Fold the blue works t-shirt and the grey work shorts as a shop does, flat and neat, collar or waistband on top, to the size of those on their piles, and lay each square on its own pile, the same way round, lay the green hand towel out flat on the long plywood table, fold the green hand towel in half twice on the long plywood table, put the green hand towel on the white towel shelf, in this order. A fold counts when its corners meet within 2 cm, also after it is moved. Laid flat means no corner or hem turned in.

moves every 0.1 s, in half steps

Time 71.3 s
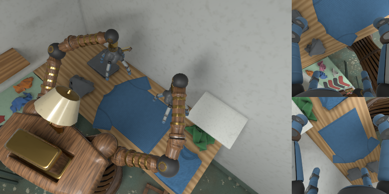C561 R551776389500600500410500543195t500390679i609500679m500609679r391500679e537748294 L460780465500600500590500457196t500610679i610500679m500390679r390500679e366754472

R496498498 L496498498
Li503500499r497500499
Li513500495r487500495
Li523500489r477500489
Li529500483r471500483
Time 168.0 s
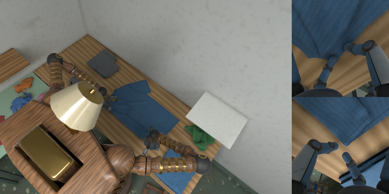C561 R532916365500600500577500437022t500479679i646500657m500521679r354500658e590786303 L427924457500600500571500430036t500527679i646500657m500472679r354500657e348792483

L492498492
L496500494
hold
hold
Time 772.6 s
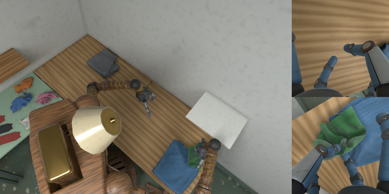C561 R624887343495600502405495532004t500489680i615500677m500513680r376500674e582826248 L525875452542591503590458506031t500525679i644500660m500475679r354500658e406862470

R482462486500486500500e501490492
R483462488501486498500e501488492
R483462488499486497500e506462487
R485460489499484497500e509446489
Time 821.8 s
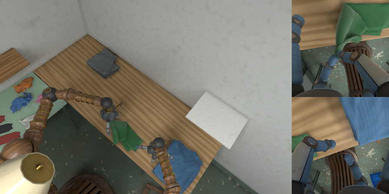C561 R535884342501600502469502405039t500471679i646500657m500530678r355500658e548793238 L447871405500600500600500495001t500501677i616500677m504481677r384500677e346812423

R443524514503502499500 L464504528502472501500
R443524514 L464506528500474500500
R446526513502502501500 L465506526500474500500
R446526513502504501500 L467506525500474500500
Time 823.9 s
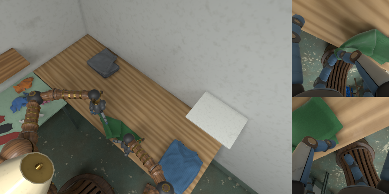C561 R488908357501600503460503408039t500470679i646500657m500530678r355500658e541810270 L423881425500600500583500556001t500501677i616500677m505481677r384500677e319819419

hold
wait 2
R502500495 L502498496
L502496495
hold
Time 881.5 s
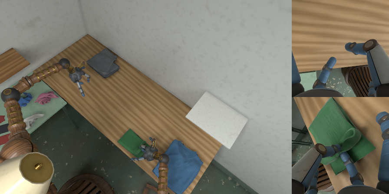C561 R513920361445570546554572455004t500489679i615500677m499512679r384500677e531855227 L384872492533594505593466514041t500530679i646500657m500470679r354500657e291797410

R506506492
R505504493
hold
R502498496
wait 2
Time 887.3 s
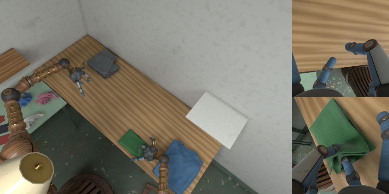C561 R513918361445570546553572455001t500487682i616500677m500508683r382500676e532854226 L384872492533594505593466514041t500530679i646500657m500470679r354500657e291797410

R484460512r502500501
R481458513
R480458515
R479460517499500497500
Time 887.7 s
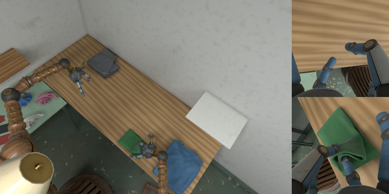C561 R508909364445570546554571455001t500487682i615500677m500508683r384500677e534850228 L384872492533594505593466514041t500530679i646500657m500470679r354500657e291797410

R477460518496500494500
R475460517494498493500
R472464518494500493500e514472537
R471466522494500493500e514472539
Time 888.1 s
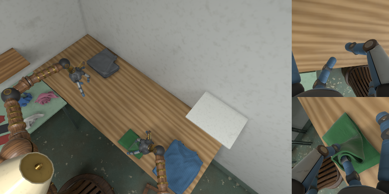C561 R503901369449575543557567452001t500487682i615500677m500508683r384500677e538843234 L384872492533594505593466514041t500530679i646500657m500470679r354500657e291797410

R471468522493500490500e513468541
R468472523493500490500e511464549
R467476525493500490500e509464554
R465480526491500490500
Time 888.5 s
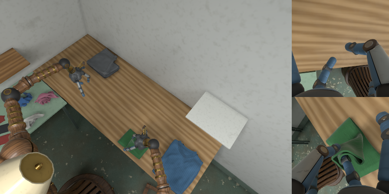C561 R496895375455581538562559448001t500488682i615500677m500508683r384500677e541835244 L384872492533594505593466514041t500530679i646500657m500470679r354500657e291797410

R465482526491500490500
R472486523493500490500
R478488516494500493500
R484492511495500496500
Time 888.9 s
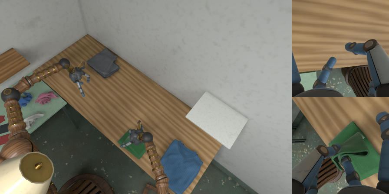C561 R490892380461586533566551445001t500488682i615500677m500508683r384500677e541828254 L384873493533594505593466514041t500530679i646500657m500470679r354500657e291797410

R491496505
hold
R501498498501500498500
hold
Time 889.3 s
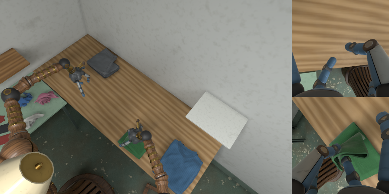C561 R489892381462587532566550444001t500488682i615500677m500508683r384500677e541826257 L384872492533594505593466514041t500530679i646500657m500470679r354500657e291797410

R499498497
hold
hold
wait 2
R502498495
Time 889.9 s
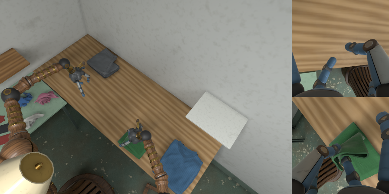C561 R488892381462587532567550445001t500488682i615500677m500508683r384500677e541826257 L384872492533594505593466514041t500530679i646500657m500470679r354500657e291797410

R506500492501500503500
R513504486504500506500
R519508482506500507500
R524510476506500507500
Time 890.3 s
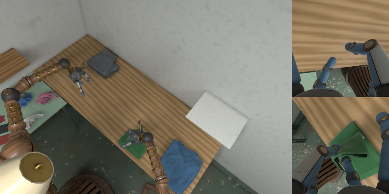C561 R491893379459585534565553446001t500488682i615500677m500508683r384500677e541829252 L384872492533594505593466514041t500530679i646500657m500470679r354500657e291797410

R527514473508500508500
R530518472509500510500
R529520473509500510500
R526522474508500508500
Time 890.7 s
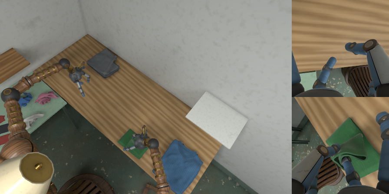C561 R497897374453579539561561449001t500488682i615500677m500508683r384500677e540837242 L384872492533594505593466514041t500530679i646500657m500470679r354500657e291797410

R526524476506500507500
R525528478506500507500
R523530477506500507500
R520530478506500507500
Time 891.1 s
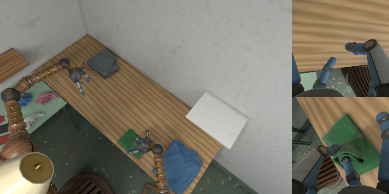C561 R503903369449575542557566452001t500488682i615500677m500508683r384500677e538844235 L384872492533594505593466514041t500530679i646500657m500470679r354500657e291797410

R520532478506500507500
R520534478505500504500
R521532481505500504500
R519532482
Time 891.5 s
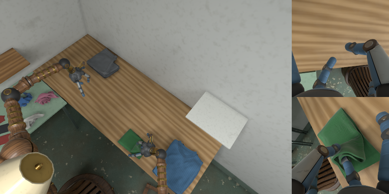C561 R507910366446571545555571455001t500487682i615500677m500508683r384500677e534850230 L384872492533594505593466514041t500530679i646500657m500470679r354500657e291797410

R520532480
R516526483501500503500
R513520486
R508512491
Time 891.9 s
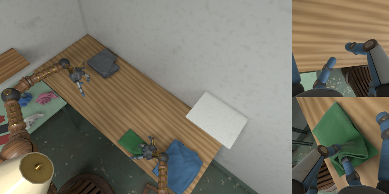C561 R511917362444569546553572456001t500487682i615500677m500508683r384500677e532854228 L384872492533594505593466514041t500530679i646500657m500470679r354500657e291797410

R505508493
hold
hold
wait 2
R498500499t500519489i503500499m500477486r498500499
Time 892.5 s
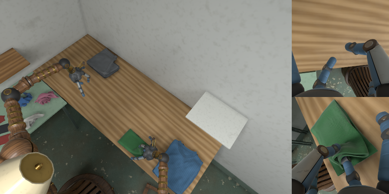C561 R512918362445570546553572455001t500487682i615500677m500508683r384500677e532854227 L384872492533594505593466514041t500530679i646500657m500470679r354500657e291797410

R497500501499500497500t500503494i514500493m500496494r486500492
R497500501t500485498i521500487m500517496r479500488
R496500498499500497500t500481499i524500484m500524497r479500487
R496502498t500479499i518500487m500527498r483500487
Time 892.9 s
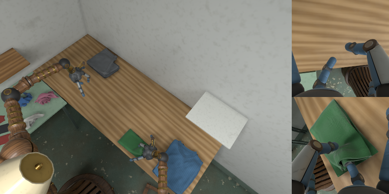C561 R511918362446571545555570455024t500475680i636500665m500519678r364500666e533853228 L384872492533594505593466514041t500530679i646500657m500470679r354500657e291797410

R498500499499500497500t500491499m500515500r490500491
R498500499t500498499m500505500r494500495
R496500498
R493500497t500501500i501500499
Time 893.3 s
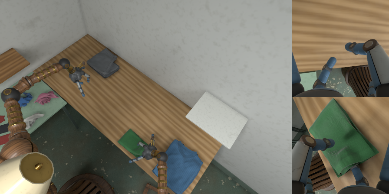C561 R510919363447572545556570454047t500467679i645500658m500534678r354500657e533853229 L384872492533594505593466514041t500530679i646500657m500470679r354500657e291797410

R493500495
R493500495
R492500492
R493500490
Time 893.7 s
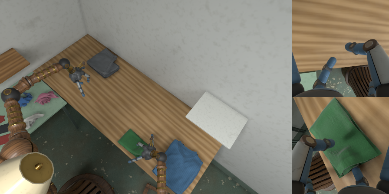C561 R509919362447572545556569454047t500467679i646500657m500533678r354500658e533853228 L384872492533594505593466514041t500530679i646500657m500470679r354500657e291797410

R493498490
R493498490m500499501
R492498488
R490498487
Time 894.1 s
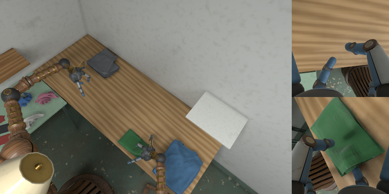C561 R507919360447572545556569454046t500467679i646500657m500533679r354500658e532854226 L384872492533594505593466514041t500530679i646500657m500470679r354500657e291797410

R492496488
R492498488
R493498486500502500500
R491498485498506499500
